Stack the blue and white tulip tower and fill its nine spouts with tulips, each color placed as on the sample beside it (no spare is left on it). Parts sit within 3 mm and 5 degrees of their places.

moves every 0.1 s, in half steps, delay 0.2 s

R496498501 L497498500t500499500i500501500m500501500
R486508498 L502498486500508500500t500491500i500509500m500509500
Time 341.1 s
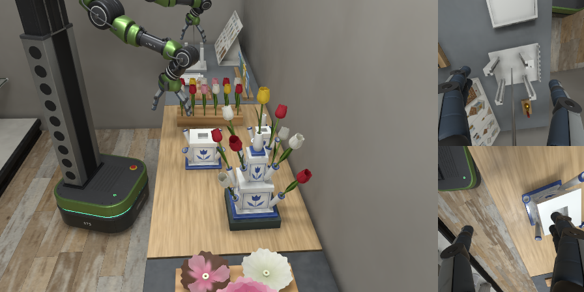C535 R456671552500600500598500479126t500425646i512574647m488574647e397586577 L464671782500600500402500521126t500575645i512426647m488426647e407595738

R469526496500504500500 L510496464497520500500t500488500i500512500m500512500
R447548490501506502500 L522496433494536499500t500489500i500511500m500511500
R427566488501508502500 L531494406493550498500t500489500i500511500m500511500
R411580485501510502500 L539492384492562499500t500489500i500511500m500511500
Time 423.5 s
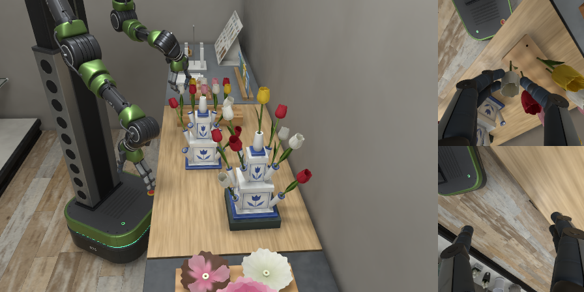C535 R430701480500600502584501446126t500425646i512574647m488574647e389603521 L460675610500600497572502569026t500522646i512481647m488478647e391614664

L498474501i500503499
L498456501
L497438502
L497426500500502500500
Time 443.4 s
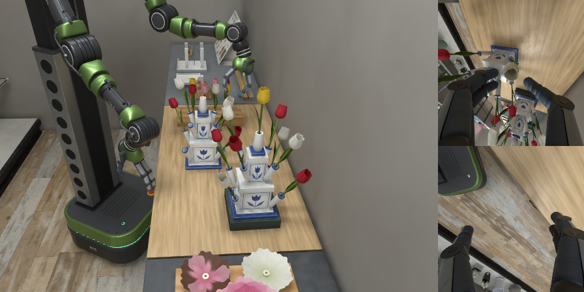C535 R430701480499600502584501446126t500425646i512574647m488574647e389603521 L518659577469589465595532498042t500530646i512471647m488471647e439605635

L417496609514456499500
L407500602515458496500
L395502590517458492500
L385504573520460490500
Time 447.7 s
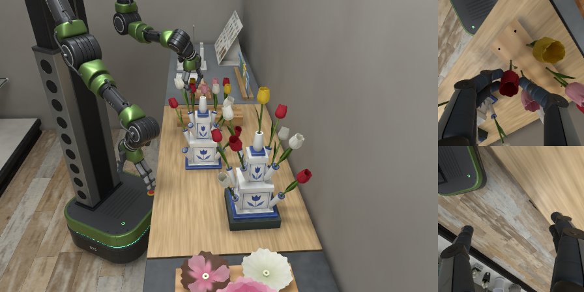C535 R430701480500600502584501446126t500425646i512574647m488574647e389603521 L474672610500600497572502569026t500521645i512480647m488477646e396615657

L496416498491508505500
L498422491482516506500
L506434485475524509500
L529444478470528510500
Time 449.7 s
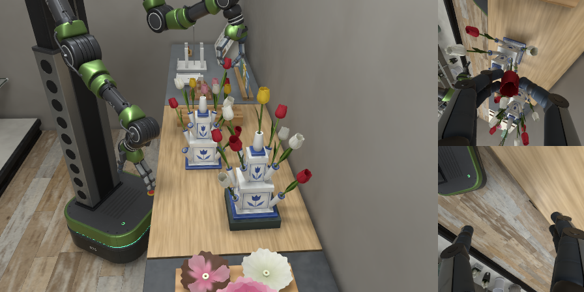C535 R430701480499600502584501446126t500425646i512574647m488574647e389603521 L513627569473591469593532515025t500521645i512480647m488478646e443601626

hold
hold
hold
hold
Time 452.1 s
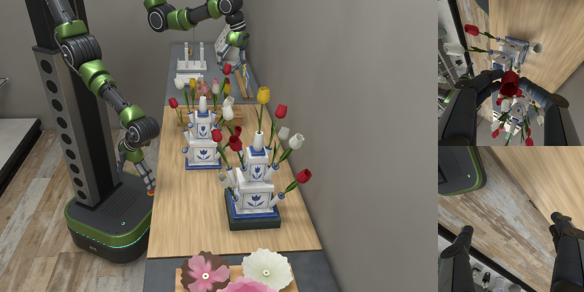C535 R430701480500600502584501446126t500425646i512574647m488574647e389603521 L511633567470590470593535513025t500521645i512480647m488478646e442602626

L483548485
L486538488
L492522493
hold
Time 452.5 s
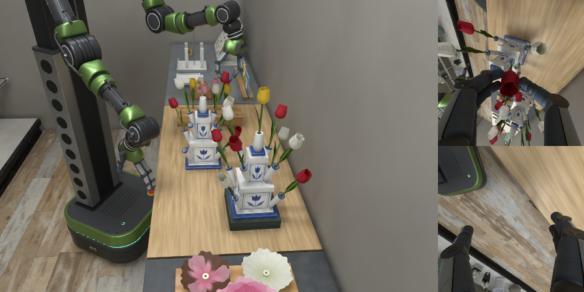C535 R430701480500600502584501446126t500425646i512574647m488574647e389603521 L509642564470590469593535513025t500521645i512480647m488478646e439603627

L497504500
hold
L497500502
hold
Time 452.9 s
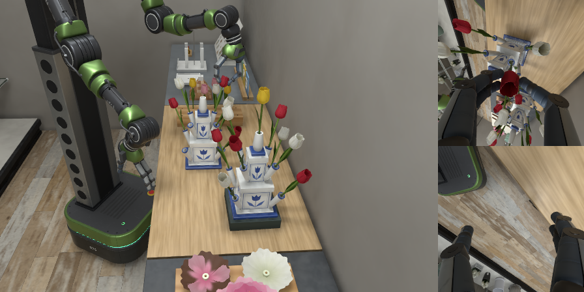C535 R430701480500600502584501446126t500425646i512574647m488574647e389603521 L509644563471590469593535513025t500521645i512480647m488478646e439603626

R486500501499502498500 Lt500499500i500501500m500501500
R466504498496508495500 Lt500501500i500501500m500501500
R440510498491512492500 Lt500502500i500498500m500498500
R416512499487518487500 Lt500503500i500497500m500497500
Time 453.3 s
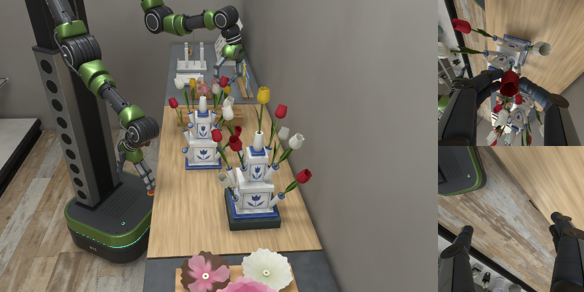C535 R429701480500600501584500445126t500425646i512574647m488574647e387604522 L509644563470590469593535513026t500522645i512480647m488478646e438603627

R407508501485520487500 Lt500504500i500495500m500495500
R411504503486518488500 Lt500507500i500492500m500493500
R432500504488514491500 L501490504m500496500
R460500503 L507474510
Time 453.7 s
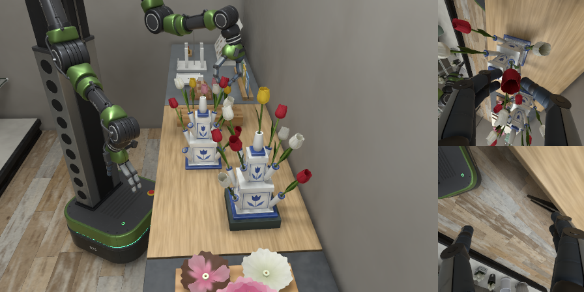C535 R415703479507600494577491437126t500425646i512574647m488574647e373611532 L508644563471590469593535513036t500527645i512475647m488473646e438603627

L513456517m500499500
R494500502 L518438524
L513440543507490500500
L501458567516474498500
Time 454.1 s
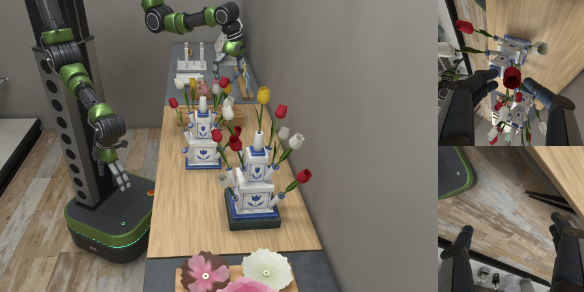C535 R411703479509599490575487435126t500425646i512574647m488574647e368613536 L510639565471590469593535513042t500530645i512471647m488471647e440602627

L485492592526458495500
L473526609534444492500
L469552617536438488500
L469568617536434485500
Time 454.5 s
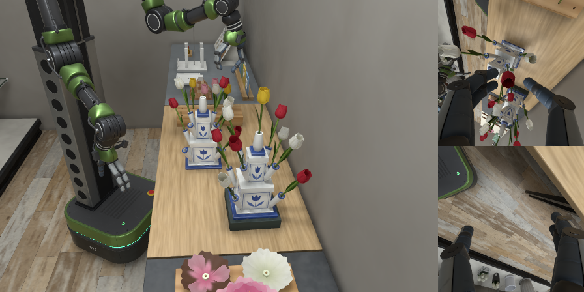C535 R410703479509599490575487435126t500425646i512574647m488574647e368613536 L510635577478594474589530534043t500530645i512471647m488471647e437605630

L471576616535434483500
L469578614537434482500
L467574608537438482500
L466570600537440479500
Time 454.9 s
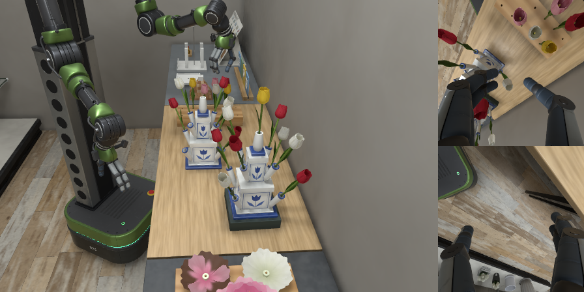C535 R410703479509599490575487435126t500425646i512574647m488574647e368613536 L505647596493599488572513569043t500530645i512471647m488470647e426610636

L469566582533450480500
L477566558526462485500
L485556537515478491500
L493536518
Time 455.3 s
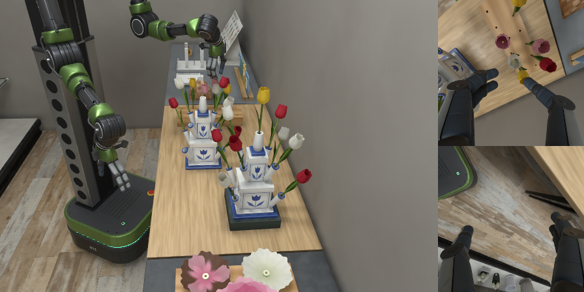C535 R410703479509599490575487435126t500425646i512574647m488574647e368613536 L501658610505600506548492587043t500530645i512471647m488470647e419613640

L496516508503496498500
hold
L497500502
hold
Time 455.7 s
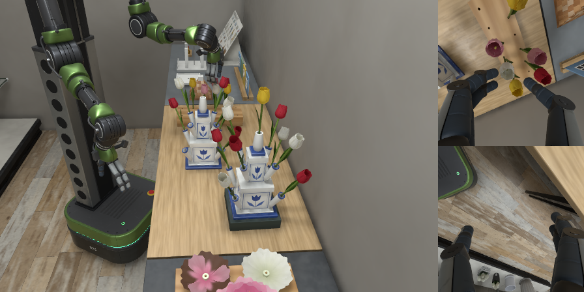C535 R411703479509599490575487435126t500425646i512574647m488574647e368613536 L500663612507599510544488589043t500530645i512471647m488470647e418613641

R498498501
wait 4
R498500501
hold
hold
hold
L499514498
L498530497498500501500
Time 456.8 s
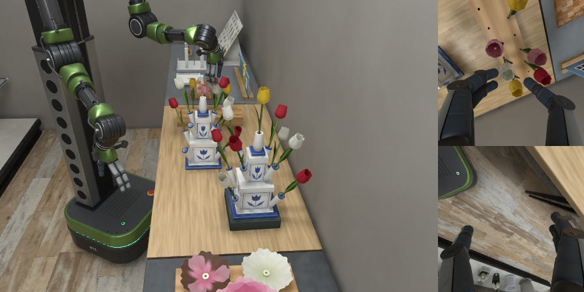C535 R410703479509599490575487435126t500425646i512574647m488574647e368613535 L500663612507599510544488589043t500530645i512471647m488470647e418613641

L498546497
L499552498
L497552500
L497546500
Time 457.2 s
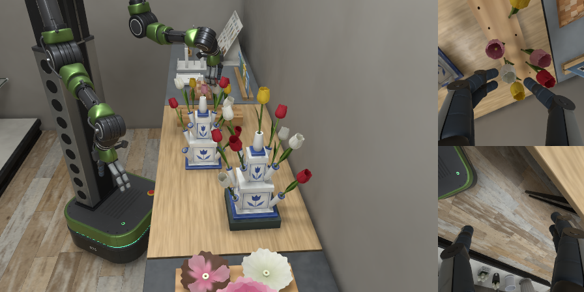C535 R410703479509599490575487435126t500425646i512574647m488574647e368613535 L500668612506599510544488589043t500530645i512471647m488470647e418613640

L498530501
L498516501
hold
hold
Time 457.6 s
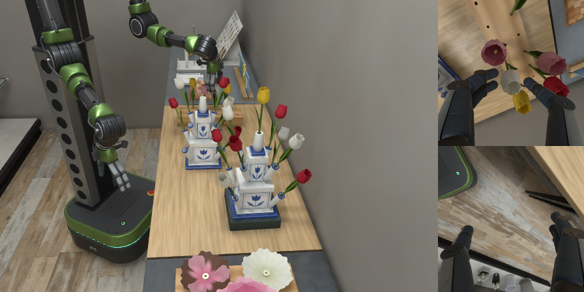C535 R411703479509599490575487435126t500425646i512574647m488574647e368613535 L500675612506599510544489589043t500530645i512471647m488470647e419613640

hold
Lt500496500i500505500m500504500
Lt500495500m500505500
Li500506500m500505500
Lt500495500i500506500m500505500
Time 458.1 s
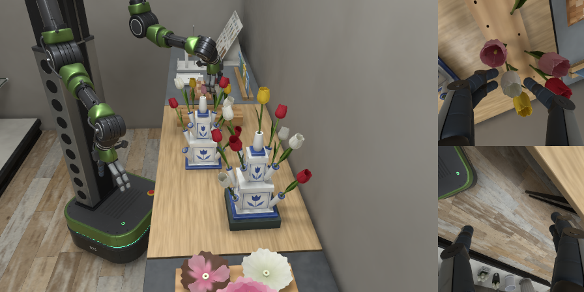C535 R410703479509599490575487435126t500425646i512574647m488574647e368613535 L500675611506599509544489589039t500528645i512473647m488472646e418613640

Lt500496500i500506500m500505500
Lt500496500i500506500m500505500
Lt500501500i500506500m500499500
Lt500501500i500506500m500499500
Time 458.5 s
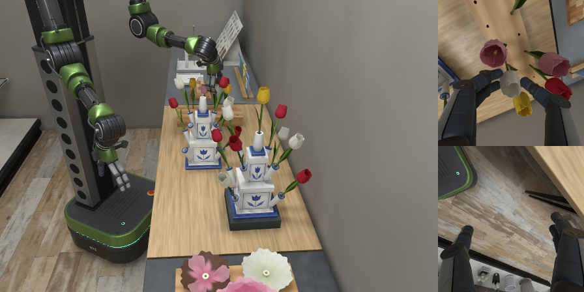C535 R410703479509599490575487435126t500425646i512574647m488574647e368613535 L500675612506599510544489589028t500524645i512480647m488477647e418613640

Lt500496499i500502499m500503499
Lt500496499
L498496501t500496499i500500499
L498482501
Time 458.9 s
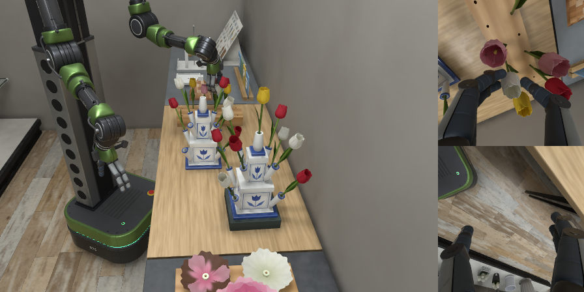C535 R410703479509599490575487435126t500425646i512574647m488574647e368613535 L500675612506599509544489589025t500523645i512484647m488477647e418613640

L498462501
L500442503
L498428501
L501416494498504504500
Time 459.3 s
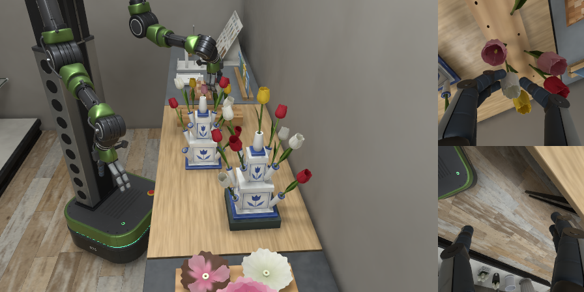C535 R411703479509599490575487435126t500425646i512574647m488574647e368613535 L500672611506599509544489589024t500522645i512484646m488478647e418613640

L505410481495510509500
L511404456489522516500
L517400434487534523500
L518398415485544524500
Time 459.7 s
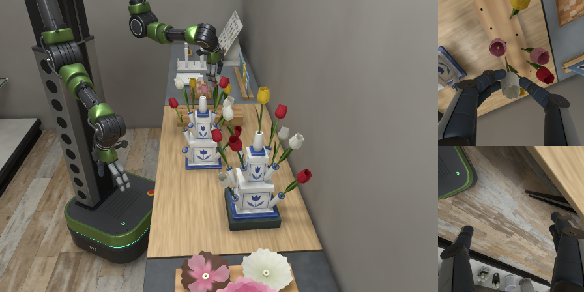C535 R410703479509599490575487435126t500425646i512574647m488574647e368613535 L501659610504600508547491588024t500522645i512484646m488478647e420612639

L518398405489552521500
L510400399495556516500
R498498501 L502402395502556509500
L490408389508556501500
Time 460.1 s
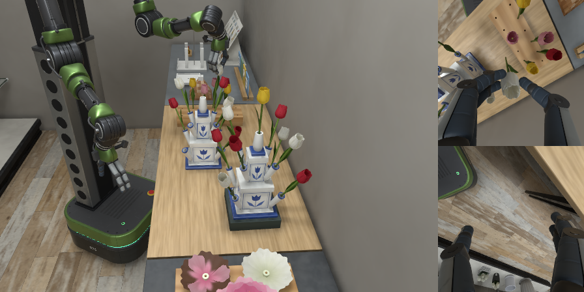C535 R411703479509599490575487435126t500425646i512574647m488574647e368613535 L503643596492600501567504574024t500522645i512484646m488478647e430608631

L479414387514554495500
L467420384517552489500
L455426383520548487500
L444434381521546484500
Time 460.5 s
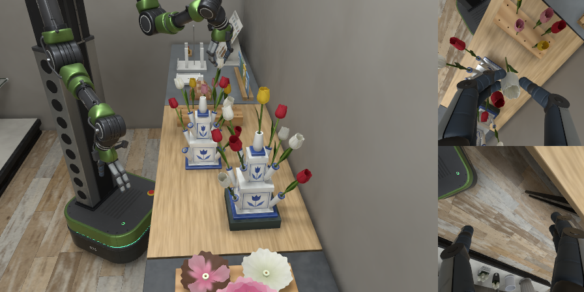C535 R411703479509599490575487435126t500425646i512574647m488574647e368613536 L502628578493599509586502550024t500522645i512484646m488478647e433603619

L435442383519546483500
L427452385518546484500
L421460387517546487500
L416472388515548491500
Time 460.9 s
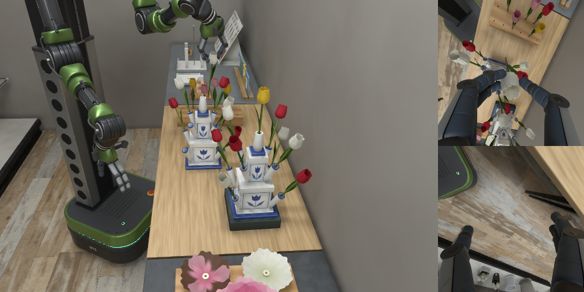C535 R410703479509599490575487435126t500425646i512574647m488574647e368613536 L494618559505598521596489525024t500522645i512484646m488478647e429599608

L413486390512550496500
L413504390512552503500
L413522393512556509500
L415538396513560513500
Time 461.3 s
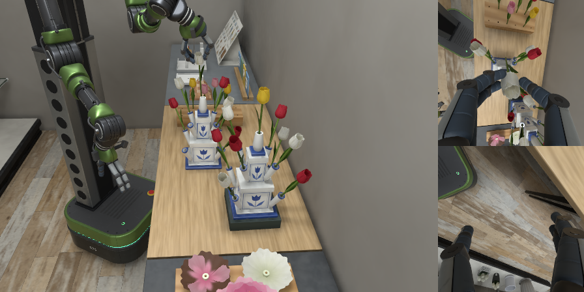C535 R410703479509599490575487435126t500425646i512574647m488574647e368613536 L481613540517595526599483498024t500522645i512484646m488478647e422596599

L419554398514562515500
L426568403514566515500
L434582407514568512500
L441594414515570509500
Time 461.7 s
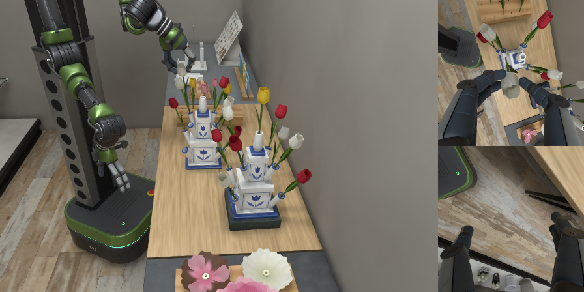C535 R410703479509599490575487435126t500425646i512574647m488574647e368613536 L468620523520594528593491464024t500522645i512484646m488478647e417592593

L451604419515572503500
L458610429514570499500
L468610442513566497500
L480602465508552497500
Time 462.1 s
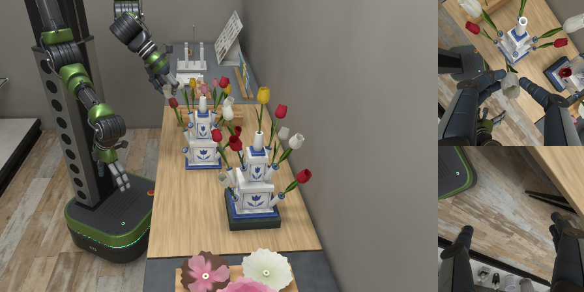C535 R410703479509599490575487435126t500425646i512574647m488574647e368613536 L459635508527592529573500431024t500522645i512484646m488478647e413589589

L491586485505538496500
L499558498502522499500
hold
L501510504
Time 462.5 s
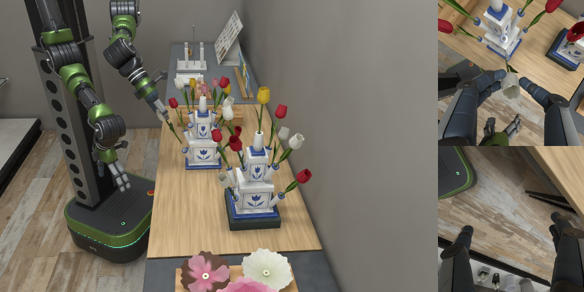C535 R410703479509599490575487435126t500425646i512574647m488574647e368613536 L455651502536590525551504414024t500522645i512484646m488478647e411589588

hold
hold
hold
hold
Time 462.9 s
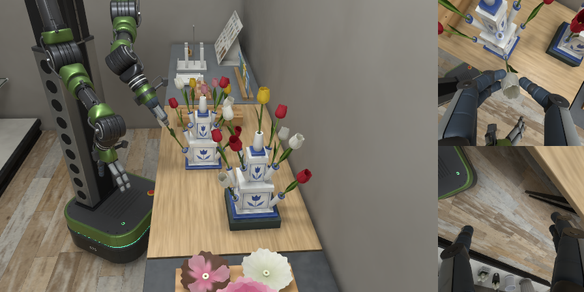C535 R410703479509599490575487435126t500425646i512574647m488574647e368613536 L456653502537590524548504412024t500522645i512484646m488478647e412589588

L502500503
L507504502501498502500
L509510505
L508516507
L507520510
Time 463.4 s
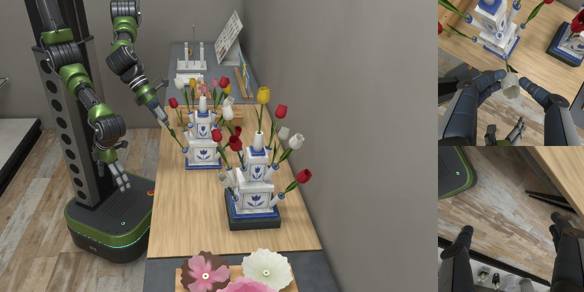C535 R410703479509599490575487435126t500425646i512574647m488574647e368613536 L457654502536590525549504413024t500522645i512484646m488478647e412588588

L507520512
Lt500499500m500504499
hold
L501500504
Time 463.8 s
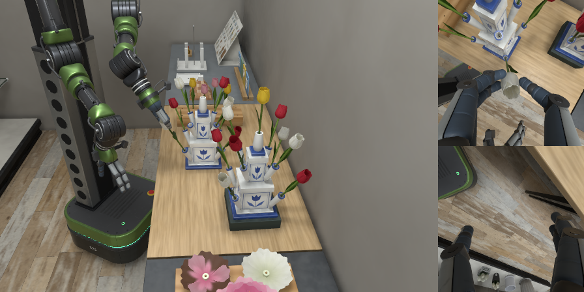C535 R411703479509599490575487435126t500425646i512574647m488574647e368613536 L458658503536590525549505413024t500522645i512484646m488478646e413588588

hold
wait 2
L505514509
L509530515
L515546523
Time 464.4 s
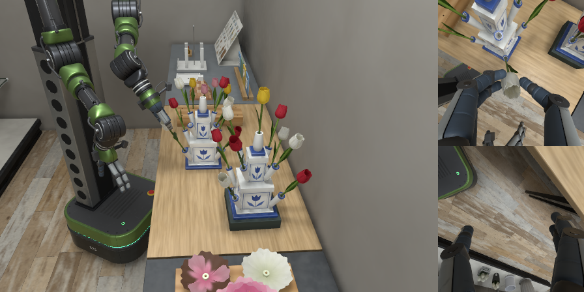C535 R410703479509599490575487435126t500425646i512574647m488574647e368613536 L458658503536590525549505413024t500522645i512484646m488479646e413588588

L517550525
L515546523
L510536520
L505522514
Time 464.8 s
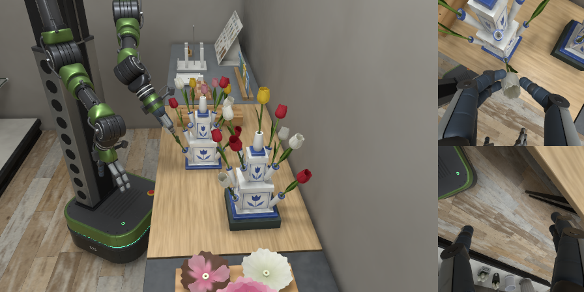C535 R411703479509599490575487435126t500425646i512574647m488574647e368613536 L461665506536590525549505413024t500522645i512484646m488479646e414589589

L502510509
hold
hold
hold
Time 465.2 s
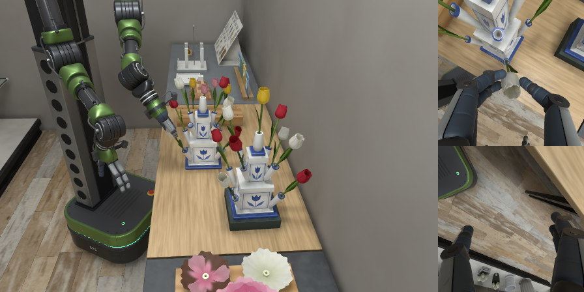C535 R410703479509599490575487435126t500425646i512574647m488574647e368613536 L462669508536590525549505413024t500522645i512484646m488479646e415589589

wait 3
L500496503
hold
hold
Lt500499500m500501500
Lt500499500m500501500
Lt500502500i500498500m500498500
Lt500503500i500497500m500497500
Lt500505500i500495500m500496500
